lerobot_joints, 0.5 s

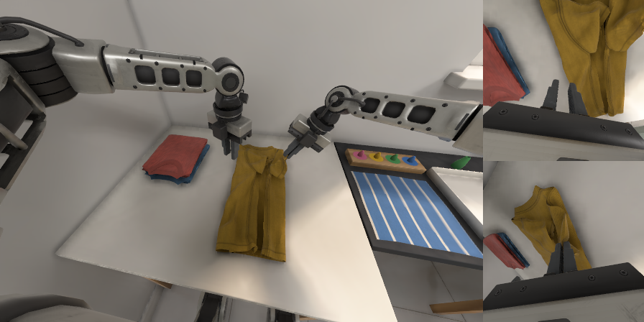R joints 91 29 -101 74 -66 62 -129, 538 -73 81, 1 43 -90, -21 -88 -43, 3. L joints 104 28 -106 93 102 -80 32, 467 105 120, 0 0 -100, -49 -87 0, 20. Torso joints 302. Base. Camera 120 14 438, 70 12 -70, 17 -99 0
{"right_j1.pos": 91.2, "right_j2.pos": 29.0, "right_j3.pos": -101.3, "right_j4.pos": 74.4, "right_j5.pos": -66.5, "right_j6.pos": 62.2, "right_j7.pos": -129.1, "right_grip.pos": 3, "left_j1.pos": 103.7, "left_j2.pos": 28.1, "left_j3.pos": -106.2, "left_j4.pos": 92.7, "left_j5.pos": 101.5, "left_j6.pos": -80.1, "left_j7.pos": 32.3, "left_grip.pos": 18, "t1.pos": 301.8, "forward.pos": 0.0, "left.pos": 0.0, "turn_left.pos": 0.0}

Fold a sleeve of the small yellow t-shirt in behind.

{"right_j1.pos": 94.4, "right_j2.pos": 22.0, "right_j3.pos": -103.8, "right_j4.pos": 70.4, "right_j5.pos": -68.9, "right_j6.pos": 66.5, "right_j7.pos": -124.1, "right_grip.pos": 6, "left_j1.pos": 107.1, "left_j2.pos": 36.5, "left_j3.pos": -108.0, "left_j4.pos": 107.3, "left_j5.pos": 102.6, "left_j6.pos": -80.6, "left_j7.pos": 37.7, "left_grip.pos": 18, "t1.pos": 301.1, "forward.pos": 0.2, "left.pos": 0.0, "turn_left.pos": 0.0}
